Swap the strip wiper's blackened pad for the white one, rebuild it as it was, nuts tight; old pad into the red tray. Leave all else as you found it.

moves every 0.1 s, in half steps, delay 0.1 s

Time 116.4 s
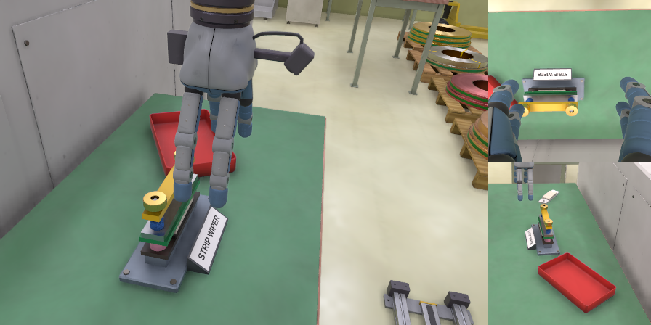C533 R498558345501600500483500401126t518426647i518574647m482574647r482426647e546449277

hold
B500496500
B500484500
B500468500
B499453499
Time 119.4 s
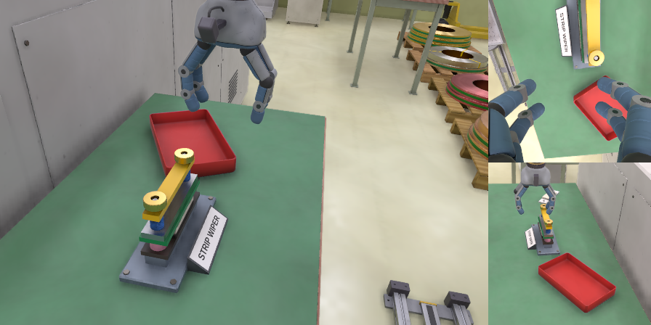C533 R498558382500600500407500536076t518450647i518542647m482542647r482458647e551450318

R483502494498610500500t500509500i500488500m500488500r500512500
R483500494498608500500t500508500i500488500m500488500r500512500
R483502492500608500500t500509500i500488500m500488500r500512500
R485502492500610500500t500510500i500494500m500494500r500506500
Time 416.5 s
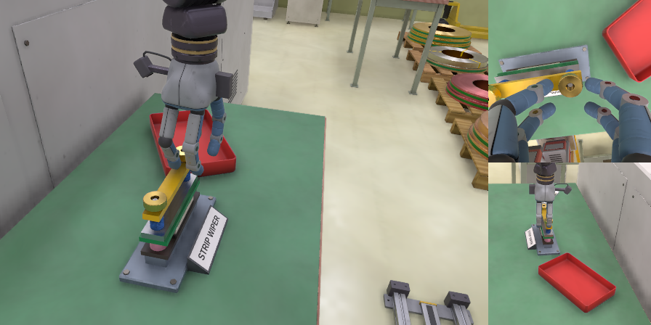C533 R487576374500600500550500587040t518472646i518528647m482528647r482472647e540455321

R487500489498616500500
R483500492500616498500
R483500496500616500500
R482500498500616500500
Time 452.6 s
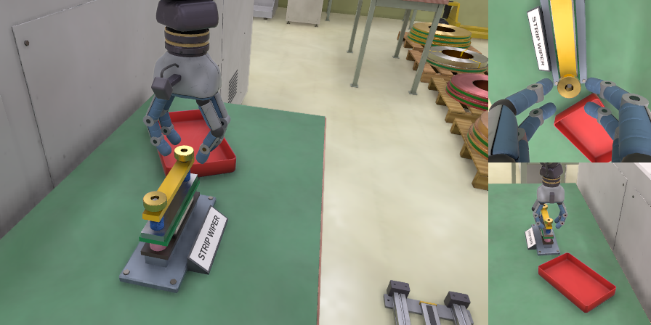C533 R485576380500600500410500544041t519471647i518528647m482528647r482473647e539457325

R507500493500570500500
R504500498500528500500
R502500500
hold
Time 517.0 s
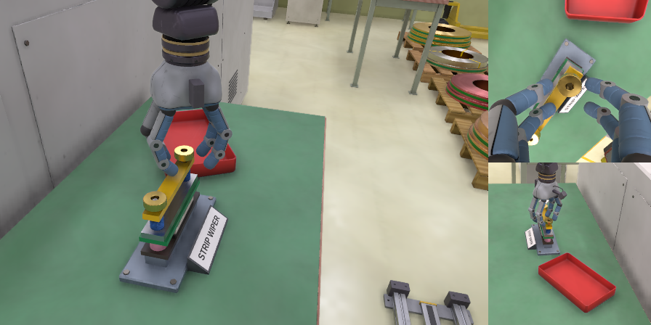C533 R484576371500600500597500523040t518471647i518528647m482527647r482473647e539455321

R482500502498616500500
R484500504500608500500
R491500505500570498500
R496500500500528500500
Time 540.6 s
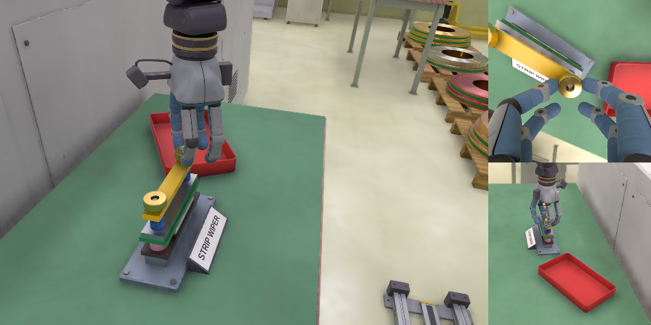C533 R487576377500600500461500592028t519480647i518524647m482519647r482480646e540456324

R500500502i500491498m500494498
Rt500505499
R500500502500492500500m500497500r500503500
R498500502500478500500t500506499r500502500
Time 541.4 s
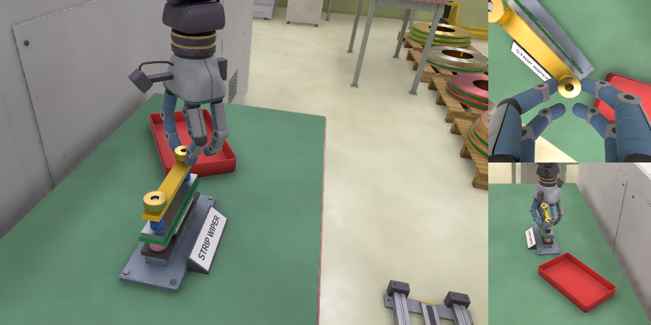C533 R486576379500600500426500568025t519480646i518521646m482511644r482486644e539457325

R485500508502388500500i500492498m500501500r500500499
R485498508502386502500t499506498i500491497m500498499r500502499
R482498502500384500500t499506498i500493498m500499500r500501500
R482500498500384500500
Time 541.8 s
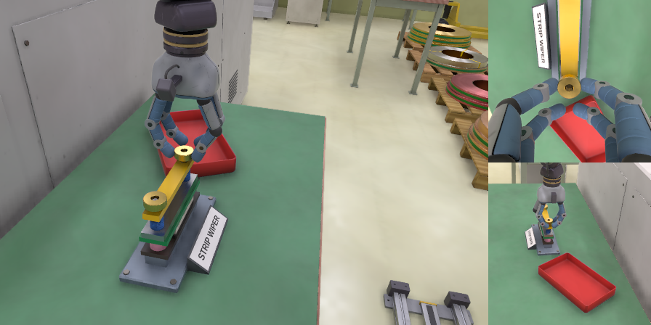C533 R483576380500600500400500495025t519480646i518520646m482511644r482487644e537458326

R481500496502384500500t499507498i500492498m500499500r500501500
R485500492502384502500t499509497i500490497m500497499r500503499
R485500490502384502500t499510497i500489496m500495498r500505498
R488500485500386500500t500509497i501490497m500498499r500502499
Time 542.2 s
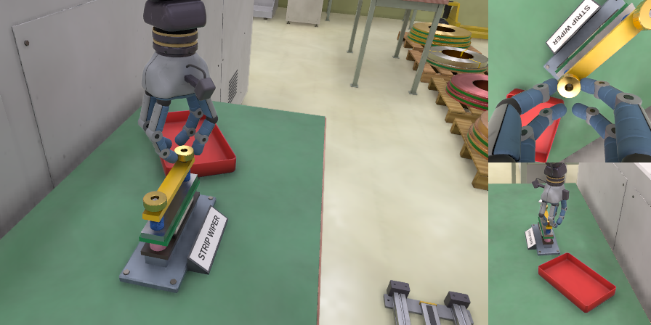C533 R480576379500600500435500424025t519480646i518520646m482509643r482489643e536458325

R490500485500386500500t500507498i501492498m500501500r500499500
R492500485500384500500t499509497i501491497m500501500r500499500
R500500482502384500500t499508498i501493498m500502501r500498501
R500500482502388502500t499506498i501494498m500503501r500497501
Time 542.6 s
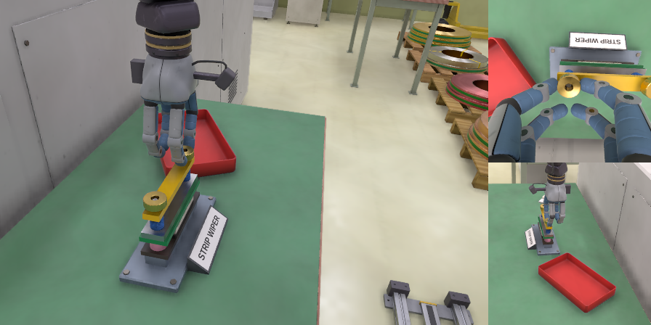C533 R479576376500600500509500400025t519480646i518520646m482509643r482489643e535458324

R504498483500406502500r500496501
R505500489500430500500i501495499r500497501
R503500494500460500500i501494499
Rt500508498i501493498m500499500r500501500
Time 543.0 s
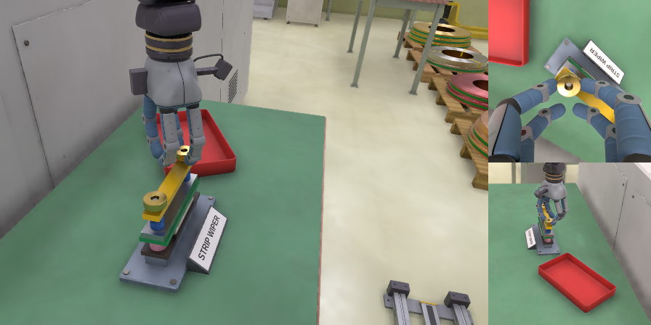C533 R480576373500600500557500418025t519479646i518520646m482511644r482486644e536457322

Rt500507498i501494498m500500501r500501500
R500500500t500508497i501492497m500498499r500502499
Rt500506498i501494498r500502499
R500500500500506500500t500502500i500498500m500499500r500501500
R498500502500514500500t500499500i500501500m500501500r500499500
R498500504500528500500m500502501r500497501
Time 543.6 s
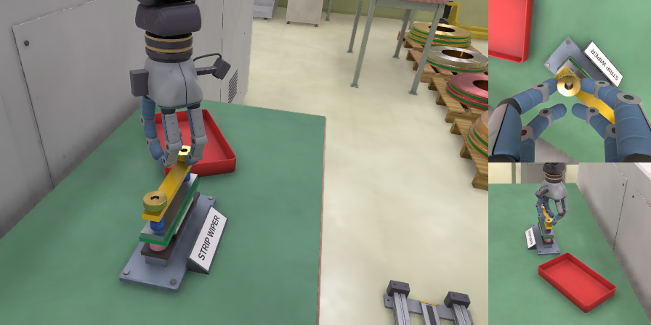C533 R480576373500600500557500418025t519479647i518520646m482510643r482488644e536457322

R497500506500546500500t500499500i500501500m500503500
R497500510500574500500t500499500i500501500r500497500
R498500514498598498500t500497500i500503500m500504500r500496500
R500500516498610500500t500493499i500507500m500511501r500490501
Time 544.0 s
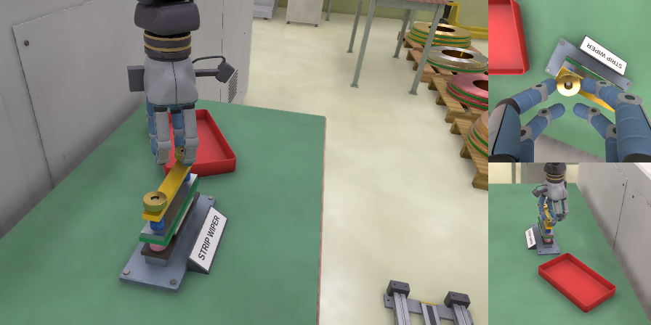C533 R479576375500600500520501402029t519477647i518522646m482513644r482485644e535458323

R502500518498612500500t500494500i500506500m500513502r500490502
R506500517500612500500t500497500i500504500m500511502r500491502
R510502515500614498500m500507501
R512500513500614500500t500501500m500504501r500497501
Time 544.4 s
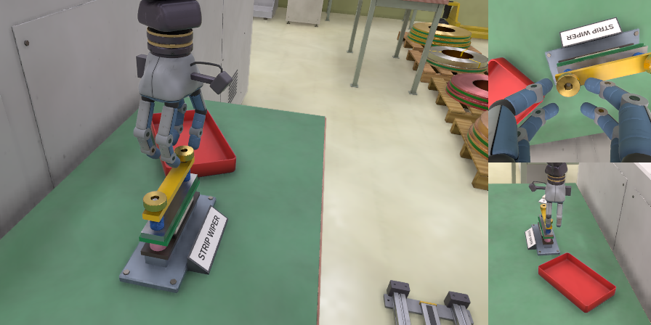C533 R480576378500600500445500417041t519471647i518528646m482525646r482475646e535458325

R513500511498614500500
R515500506498612500500
R517500504498612500500r500499500
R518500500500612500500
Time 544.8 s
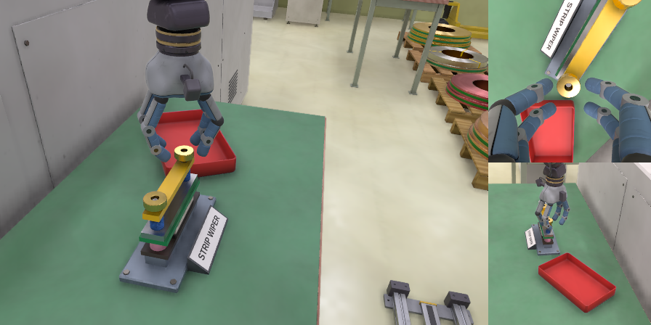C533 R482576380500600500402500481040t519472647i518528646m482528646r482473647e537458326

R518500498500614500500
R515500494498614500500
R515500492498614500500
R513500488498612498500
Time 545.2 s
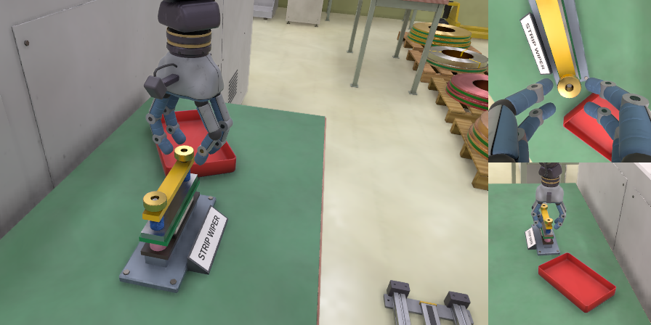C533 R486576379499600500418500557040t519472647i518528646m482528646r482472647e539456325

R508500485500612498500
R506502483500614500500
R504500483500614500500
R500500484498614500500
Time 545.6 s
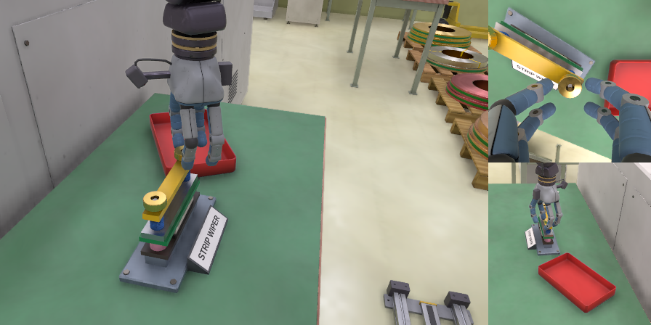C533 R487576377500600500473500596040t519472647i518528646m482528646r482472647e540455323

R496500482498612500500
R494500483498612500500
R490500485500614500500
R487500489500614500500
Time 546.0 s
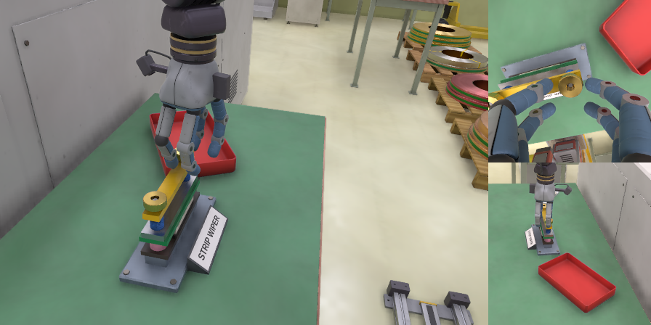C533 R487576373500600500558500581040t519472647i518528646m482528646r482472647e540455321

R485500492498614500500
R485500494498614500500
R483502496498614498500
R484500500500612498500
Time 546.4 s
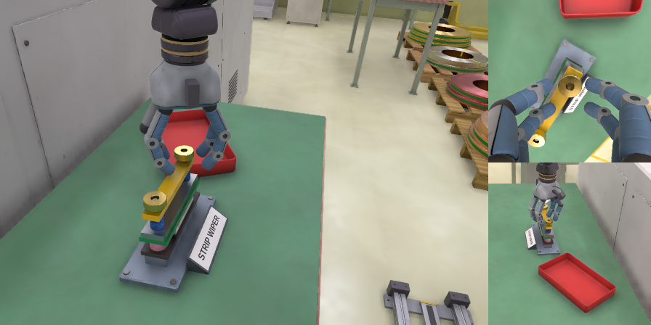C533 R484576372500600500597500525040t519472647i518528646m482528646r482472647e539455321

R484500502500606500500
R490500501500568500500
R496502500500528500500
R500500500
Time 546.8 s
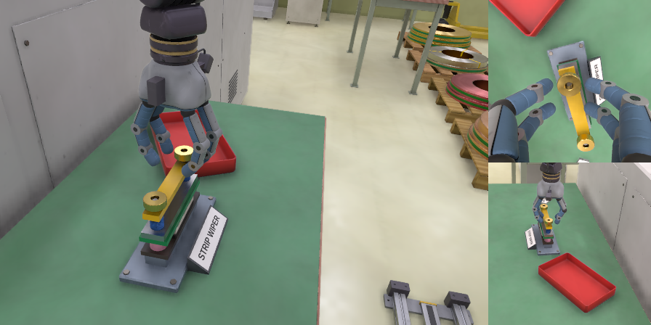C533 R481576372500600500590500457040t519472647i518528646m482528646r482472647e537456321

hold
Rt500502500i500499500m500499500r500502500
Rt500505500i500495500m500495500r500505500
Rt500505500i500492500
Rt500505500i500496500r500505500
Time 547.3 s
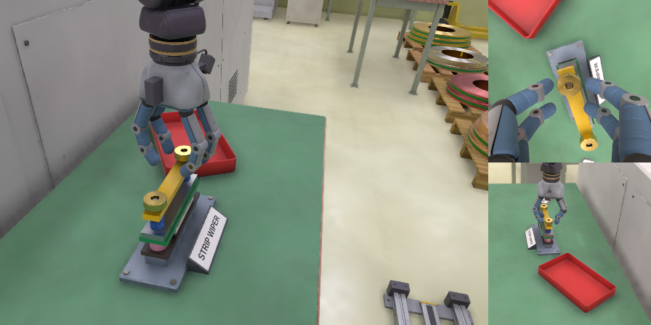C533 R481576372500600500590500456035t519475647i518526646m482525646r482475647e537456321

Rt500505500i500496500m500496500r500505500
Rt500505500i500496500m500496500r500505500
Rt499500500m500496500
Rt500504499i500495499m500496499r500505499
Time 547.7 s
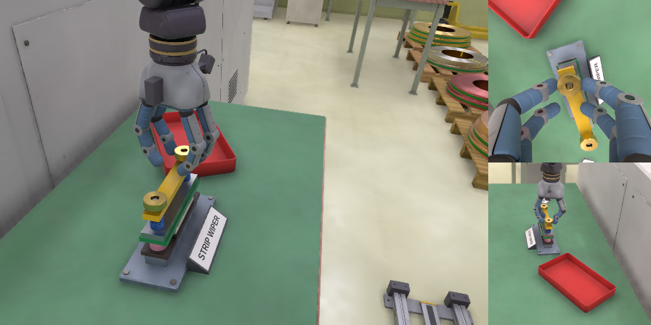C533 R481576372500600501590500456026t519479647i518521647m482521646r482480647e537456321

Rt500508497i500489496m500491497r500510496
Rt500513495i500484494m500486494r500514494
Rm500488495
R502500500500492500500t500513496i500483494m500491497r500508497
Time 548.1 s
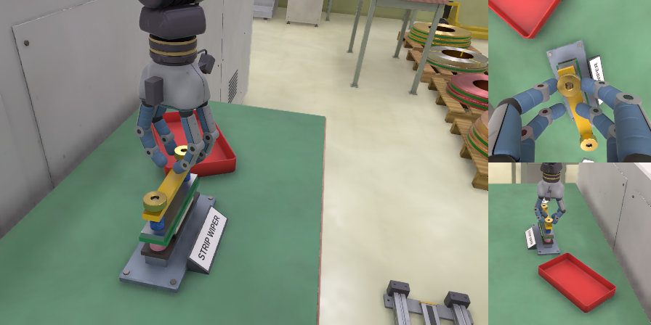C533 R481576372500600500590500457024t519480646i518520646m482510643r482491642e537456321

R504500500500478500500m500496499
R506500499500458500500
R510500499500438500500m500498500
R514500498500414500500t499511496i500485495m500500501r500501500
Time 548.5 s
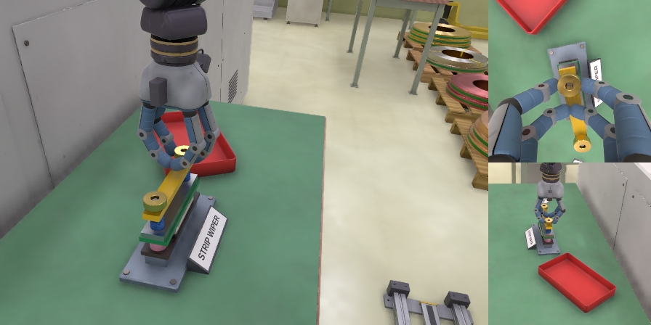C533 R482576371500600500597500475024t519480647i518520646m482507642r482494642e538455321

R516500500500396500500t499510497i500487496m500501501r500499501
R516500500500386500500t499509497i500489496m500503501r500498501
R515498506502384502500t499507498i500490497m500504501r500496502
R514500513502384502500t499506498i500491497m500505501r500496501
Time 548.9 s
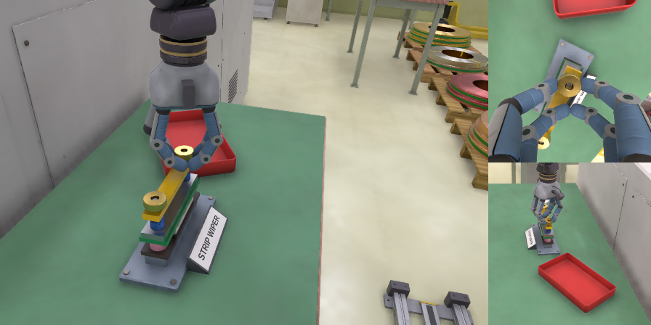C533 R485576371500600500589500545025t519480647i518521646m482509643r482493643e540455321

R512500515500384500500m500504501r500496501
R508500515500384500500i500492498r500497501
R506500515502384500500t500508498i500489497m500498500r500501500
R502500518502384500500t500510497i500484495m500494498r500506498
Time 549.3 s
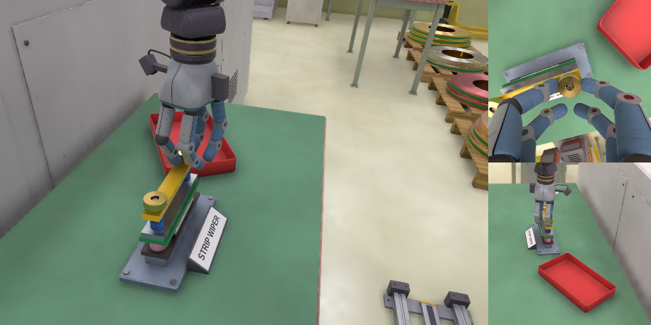C533 R487576374500600500539500592025t519480647i518521646m482513644r482489644e540455322

R500500518502384500500i500483494m500493497r500507497
R498500516500384500500i500486495m500496498r500504498
R492500515500384500500t499508498i500489497m500502501r500498501
R489500513502384500500t499506498i500491497m500505502r500495502
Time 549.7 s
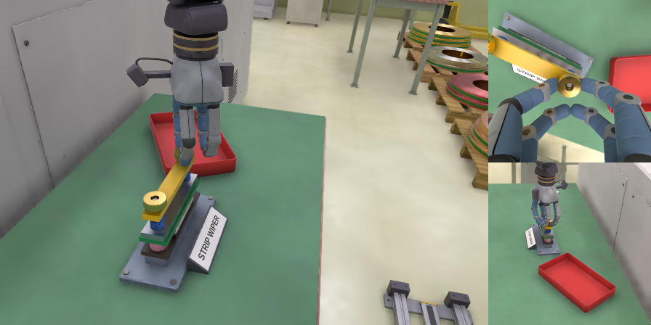C533 R487576378500600500451500587024t520480647i518520646m482508642r482493642e539456324

R489500513502384500500t499505498i500493498m500506502r500494502
R485500508502384500500t499504498i500494498m500506502r500494502
R485500506502384500500i500495499m500505502r500495502
R482498500500384500500t499507498i501491498m500499500r500501500
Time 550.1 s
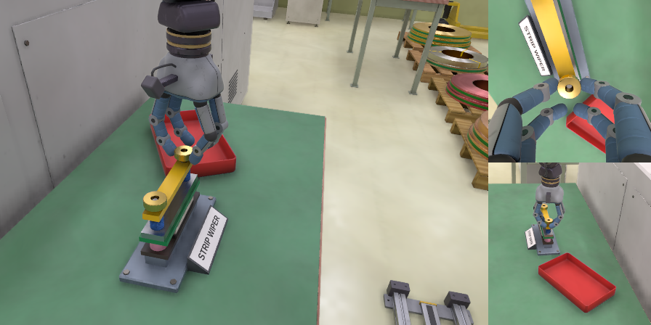C533 R484576380500600500403500525025t519479647i518521647m482514645r482487644e538457325

R482500500500384500500t499510497i501486496m500493498r500507498
R481500496500384500500t499512496i501484494m500490496r500510496
R485500492502384500500
R485498490502384502500t499511496i501487495m500498499r500502499
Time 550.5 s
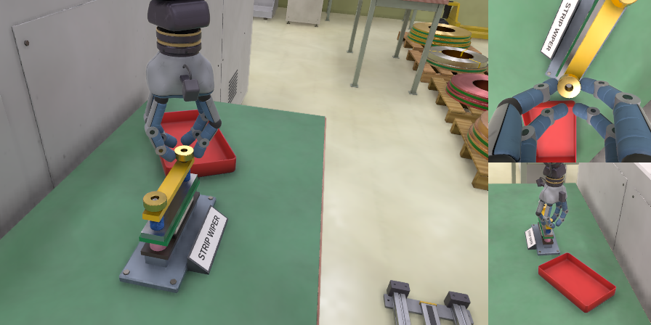C533 R482576380500600500410500456024t519480647i518520647m482510643r482492643e536458326

R486500487500384502500t499509497i501490497m500503501r500497501
R492500485500384500500t499507498i501491498m500504502r500496502
R492500483502384502500i501493498m500505502r500495502
R500500482502384500500t500506498i501493498m500504502r500496502
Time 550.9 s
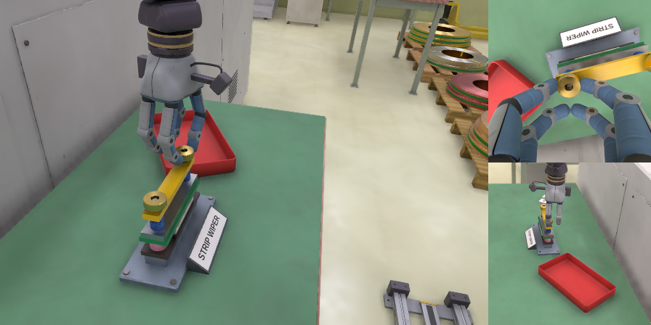C533 R479576377500600500479500402025t519479647i518520647m482510643r482491643e535458324

R500500482500388500500
R502500486500406500500m500501500r500499500
R505498489500430500500
R503500494500460500500t499509498i500490497m500498499r500502499
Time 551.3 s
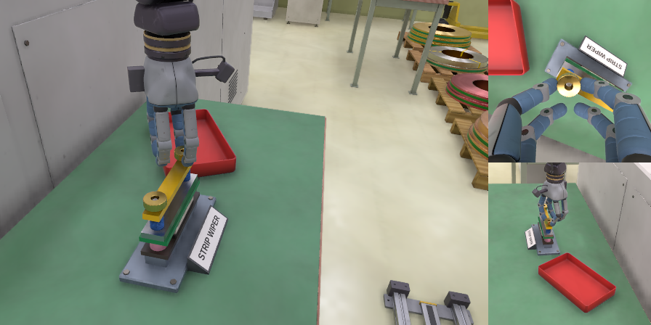C533 R479576374500600500548500412025t519479647i518520647m482513645r482488645e536457322

Rt499510497i501488496m500496499r500504499
Rt499511496i501487495m500495498r500505498
Rt500509497i501488496m500497499r500503499
Rt500506498i500492498m500501500r500499500
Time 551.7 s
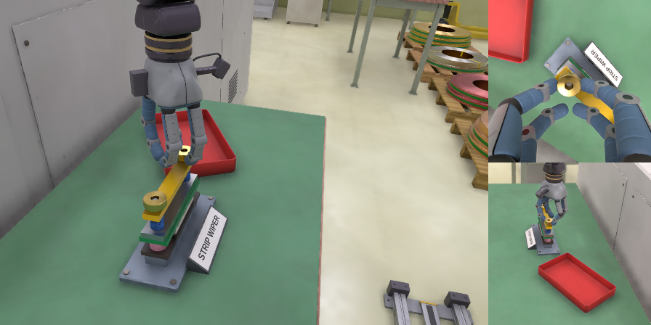C533 R480576373500600500558500419024t519480647i518520646m482510644r482491644e536457322

R500500500500506500500t500502500i500497500m500502501r500498501
R498500502500514500500t500499500i500501500
R498500504500528500500m500502501r500498501
R497500506500544500500i500501499m500502500r500498500
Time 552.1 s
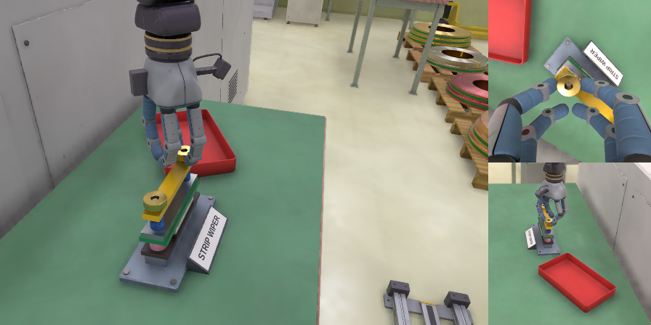C533 R479576373500600500552500415027t519478647i518521647m482511644r482491644e536457322

R497500510500572500500t500499500i500501500m500502500r500498500
R498500514498594500500t500497500i500503500m500504500r500496500
R500500516498606500500t500494499i500506500m500510501r500489501
R502500516500610500500t500494499i500507500m500513502r500486502
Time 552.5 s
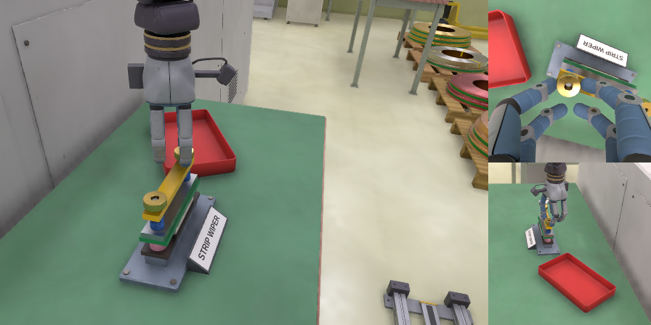C533 R479576375500600500511500401030t519477647i518522647m482513644r482489644e535458323

R506500515500612500500t500497499i500504500m500512502r500487502
R508500515498610500500
R512502513498610500500m500504501r500495501
R513502511500610498500
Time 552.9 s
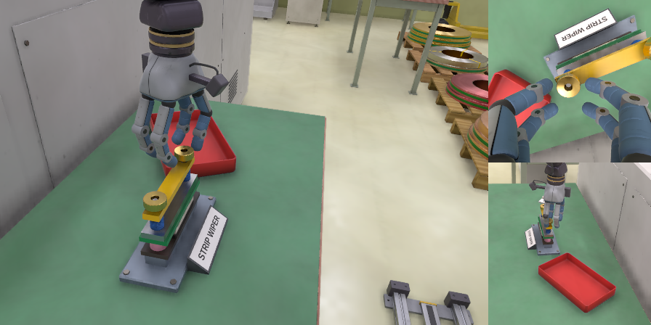C533 R480576379500600500431500427040t519472646i518528647m482526646r482474646e536458326

R515500506500610500500
R515500504498610500500m500501500
R516500502498610500500
R516500500498610498500
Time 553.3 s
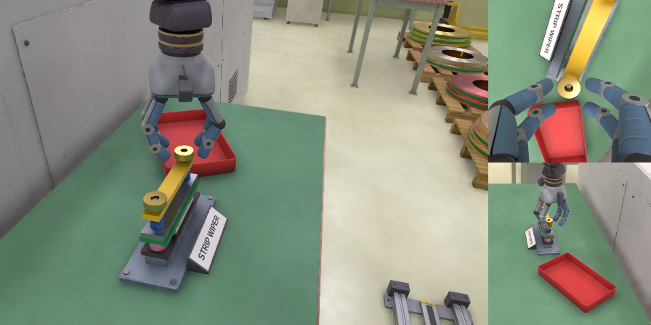C533 R483576380500600500401500486040t519472646i518528647m482527646r482472646e537458326

R517498494500610500500
R515500492500612500500
R513500488500612500500
R509500489498604500500
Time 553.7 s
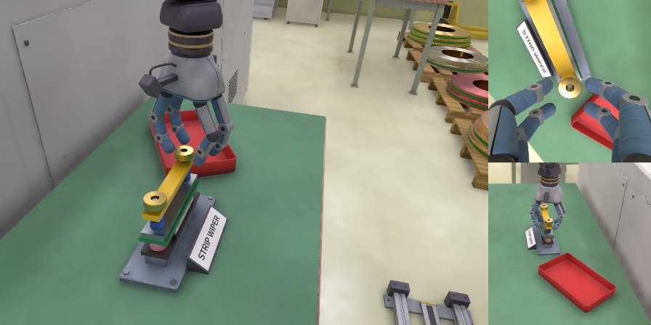C533 R486576379500600500426500567040t519472646i518528647m482528646r482472646e539456324

R505500491500566500500
R502502498500528500500
R500500500
hold
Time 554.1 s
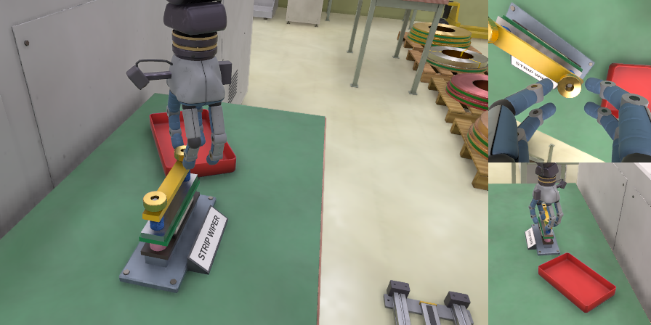C533 R487576378500600501458499591040t519472646i518528647m482528646r482472646e540456324

Rt500501500i500498500m500499500r500501500
Rt500504500i500495500m500495500r500505500
Rt500508500i500495500m500492500
Rt500509500i500495500m500495500
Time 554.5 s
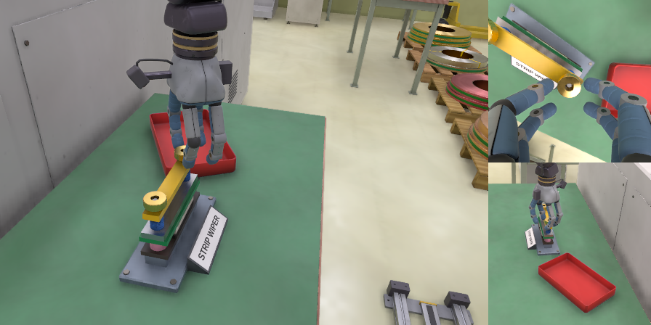C533 R487576378500600500458499591033t519475646i518524647m482524646r482476646e540456324

Rt500504500i500495500m500495500r500505500
Rt500499500i500495500m500496500
Rt499500500i500499500m500499500r500501500
Rt500506499i500494498m500495499r500505499
